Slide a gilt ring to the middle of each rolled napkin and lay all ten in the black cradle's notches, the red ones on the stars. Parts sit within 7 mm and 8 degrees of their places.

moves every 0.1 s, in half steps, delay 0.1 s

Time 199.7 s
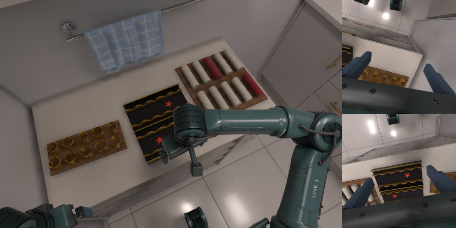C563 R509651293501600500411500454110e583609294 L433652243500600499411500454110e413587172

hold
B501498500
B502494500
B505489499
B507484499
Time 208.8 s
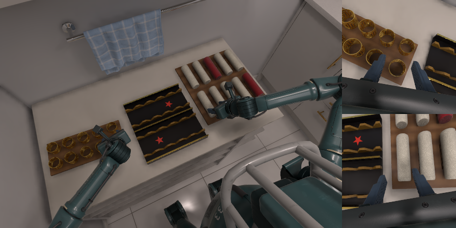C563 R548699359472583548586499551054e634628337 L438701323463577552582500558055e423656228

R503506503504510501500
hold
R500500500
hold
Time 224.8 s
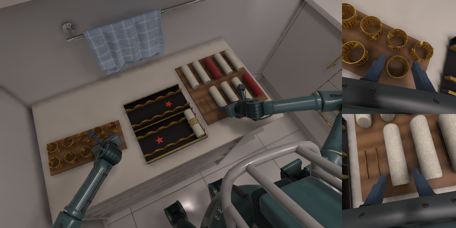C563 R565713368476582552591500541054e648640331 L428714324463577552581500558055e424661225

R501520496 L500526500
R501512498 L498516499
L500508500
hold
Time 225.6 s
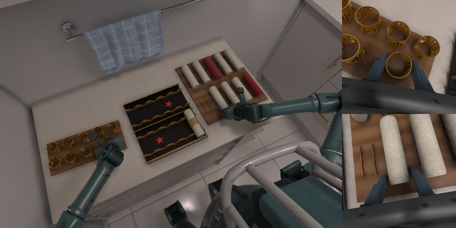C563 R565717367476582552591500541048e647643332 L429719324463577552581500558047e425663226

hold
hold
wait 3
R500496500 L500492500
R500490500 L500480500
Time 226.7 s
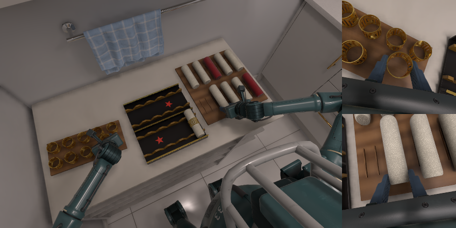C563 R565713367476582552591500542038e648642331 L429711324466578552581497558045e424660226

R489444496500492500500e504476495 L529456519492500468500e500476525
R485444495500490500500 L536474525493500466500
R478454490500486500500 L539488527492500463500
R469466487502482501500 L541494527492500463500
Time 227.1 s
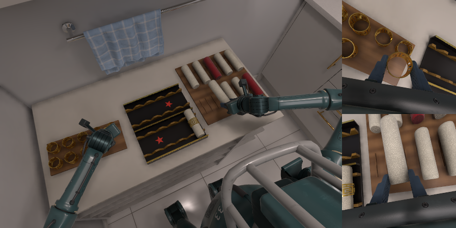C563 R563701366473582550589500546038e650637330 L435701328485587548579482558045e424655230

R460478482502480501500 L539494527492500463500
R455488478500476500500 L539494527492500463500
R451492476500474500500 L539494527494500464500
R451492476500474500500e473488516 L541492527494500464500
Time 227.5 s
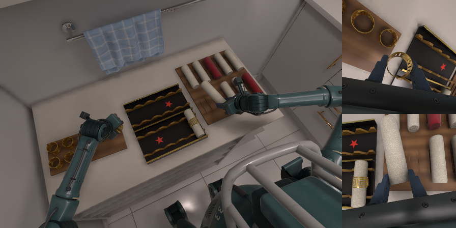C563 R555696362466582546580500559038e647635332 L444699334510590542572465560045e425656238

R451492476500474500500e471484515 L541492527492500463500
R451492476499474502500e474488514 L539492527492500463500
R451494476501474503500e474490514 L539492527492500463500
R452494474502474501500 L540490525492500463500
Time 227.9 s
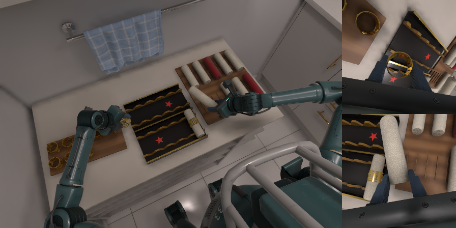C563 R544695357458582538567500574038e640633335 L453698340534587537560450563045e429659246

R452494474500474500500 L542490525492500463500
R451492476500476500500 L539490527494500464500
R453492477499476502500 L539490527493500466500
R454492475499474502500 L539488527491500465500
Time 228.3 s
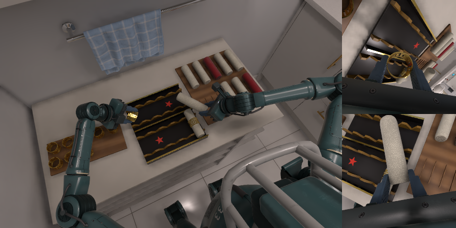C563 R533693352451582530552500586038e633631338 L462695346557576532544439566045e433662254

R454494475500474500500 L540486525492500463500
R454494475502474501500e458490511 L543488524492500463500
R455492478502476501500e465488509 L546490514492500468500
R461492480500478500500e468492508 L551492505495500473500e513516511
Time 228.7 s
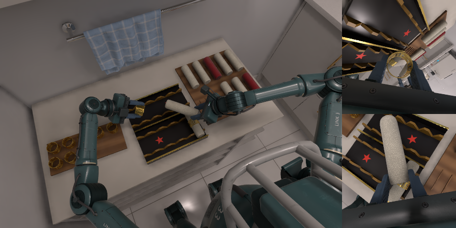C563 R523692346446582520534500594038e625629341 L470692351575560527527434570045e439666262

R474496484500484500500e479496505 L540494499497500480500
R484498490499492502500 L527496497498500489500
R493498495499496502500 L516498497498500493500
hold
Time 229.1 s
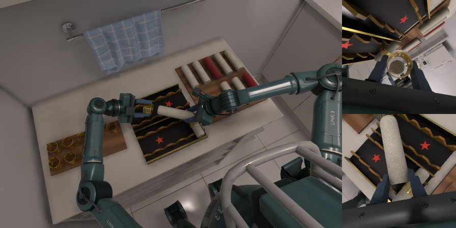C563 R517691343444582513523500597038e620628342 L479691352584549525517433572045e441669263

R500500500 L500500500500500500500
hold
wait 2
L503500499
L507500498
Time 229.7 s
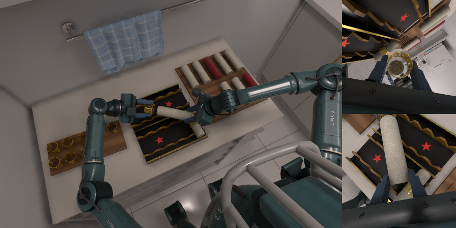C563 R516691342444582512522500598038e620628342 L480691352584548525516433572045e441669263

L514500496
L524498493
L531498492
L535500491
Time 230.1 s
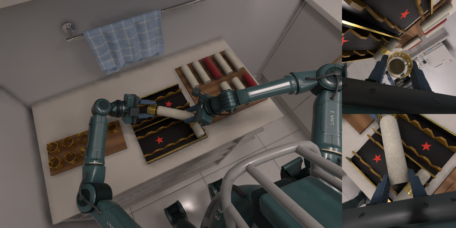C563 R516691342444582512522500598038e620628342 L484691350584548525516433572045e441670262

L541500491
L548500491
L550500490
L551500488e498504493
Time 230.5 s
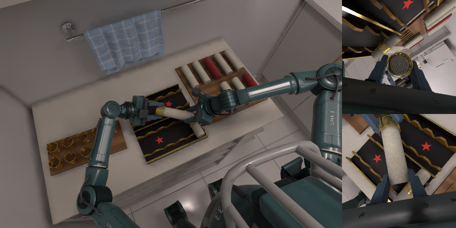C563 R516691342444582512522500598038e620628342 L493691349584548525516433573045e441672260

L551500488e498502495
L546498489
L534500493
L521500495
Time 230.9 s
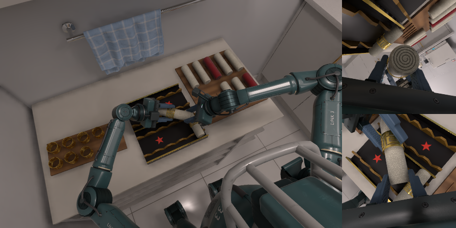C563 R516691342444582512522500598038e620628342 L503691346584548525516433573045e441673259

L511500498
L504500499500500500517
hold
hold
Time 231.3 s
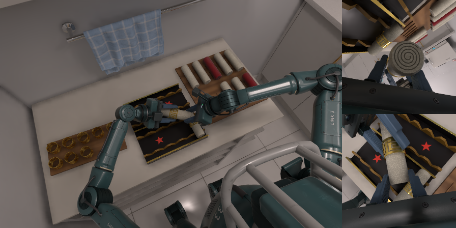C563 R516691342444582512522500598038e620628342 L505691346584548525516433573051e441674260

hold
hold
hold
L489494496501500503500
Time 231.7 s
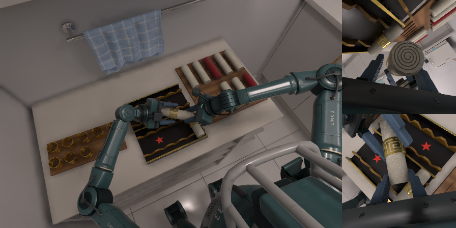C563 R516691342444582512522500598038e620628342 L505691346584548525516433573062e441674260

L475488493501500504500
R501500498500502500500 L454480486501500509500
R501502496500508500500 L437476480504500514493
R501504492500516500500 L428482475505500521500e467466467
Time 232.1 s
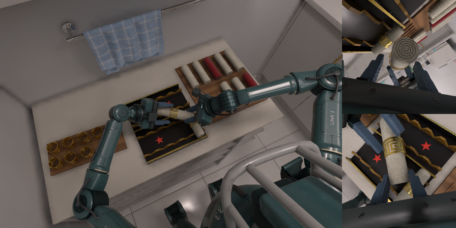C563 R516691342444582513523500597038e620628342 L498688343582552526520433572062e439672257

R500508487500522500500 L425496471507500528500e468464465
R502512484500528500500 L425508471508500532500e471470462
R502514482500532500500 L425514471506500536500e475472463
R502512482500534500500 L428518470506500538500
